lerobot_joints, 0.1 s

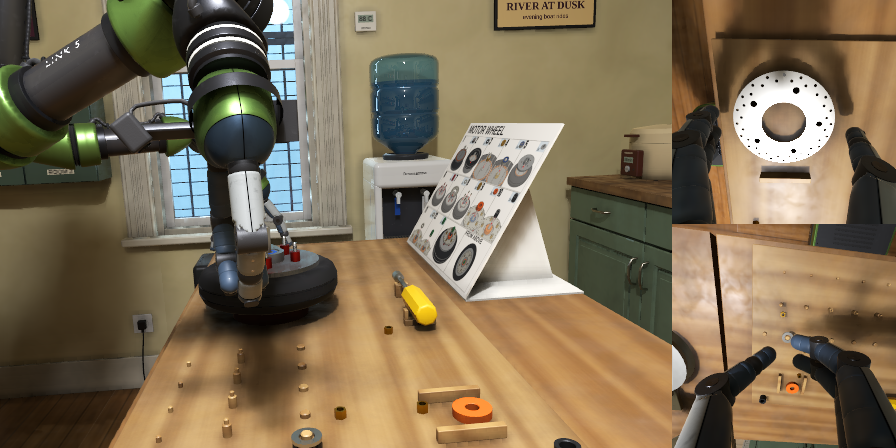R joints 15 0 115 -35 -94 -125, 447 -381 168, 0 0 -100, -20 98 0, 16, tips 0 -17 146, 12 16 147, -12 16 146. L joints 19 -19 111 11 -54 150, 396 334 48, -1 14 -99, 100 -7 -2, 126, tips 0 75 145, 12 -74 147, -12 -74 147. Torso joints 777. Base. Camera 486 -800 284, 7 98 -18, 100 -8 -4
{"right_j1.pos": 14.5, "right_j2.pos": -0.2, "right_j3.pos": 114.9, "right_j4.pos": -35.2, "right_j5.pos": -93.6, "right_j6.pos": -125.1, "right_grip.pos": 12, "right_thumb_x.pos": 0.0, "right_thumb_y.pos": -16.9, "right_thumb_z.pos": 145.5, "right_index_x.pos": 11.5, "right_index_y.pos": 15.8, "right_index_z.pos": 146.8, "right_middle_x.pos": -11.5, "right_middle_y.pos": 16.0, "right_middle_z.pos": 146.4, "left_j1.pos": 19.4, "left_j2.pos": -18.6, "left_j3.pos": 111.3, "left_j4.pos": 10.8, "left_j5.pos": -54.3, "left_j6.pos": 150.1, "left_grip.pos": 100, "left_thumb_x.pos": 0.0, "left_thumb_y.pos": 75.4, "left_thumb_z.pos": 145.5, "left_index_x.pos": 11.5, "left_index_y.pos": -74.2, "left_index_z.pos": 146.7, "left_middle_x.pos": -11.5, "left_middle_y.pos": -74.3, "left_middle_z.pos": 146.6, "t1.pos": 777.2, "forward.pos": 0.0, "left.pos": 0.0, "turn_left.pos": 0.0}

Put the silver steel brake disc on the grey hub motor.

{"right_j1.pos": 14.5, "right_j2.pos": -0.2, "right_j3.pos": 114.9, "right_j4.pos": -35.2, "right_j5.pos": -93.6, "right_j6.pos": -125.1, "right_grip.pos": 12, "right_thumb_x.pos": 0.0, "right_thumb_y.pos": -16.9, "right_thumb_z.pos": 145.0, "right_index_x.pos": 11.5, "right_index_y.pos": 16.5, "right_index_z.pos": 146.9, "right_middle_x.pos": -11.5, "right_middle_y.pos": 16.1, "right_middle_z.pos": 146.4, "left_j1.pos": 19.4, "left_j2.pos": -18.5, "left_j3.pos": 108.2, "left_j4.pos": 11.6, "left_j5.pos": -51.3, "left_j6.pos": 148.9, "left_grip.pos": 100, "left_thumb_x.pos": 0.0, "left_thumb_y.pos": 75.4, "left_thumb_z.pos": 145.5, "left_index_x.pos": 11.5, "left_index_y.pos": -74.4, "left_index_z.pos": 146.7, "left_middle_x.pos": -11.5, "left_middle_y.pos": -74.2, "left_middle_z.pos": 146.7, "t1.pos": 777.2, "forward.pos": -0.1, "left.pos": 0.1, "turn_left.pos": 0.0}
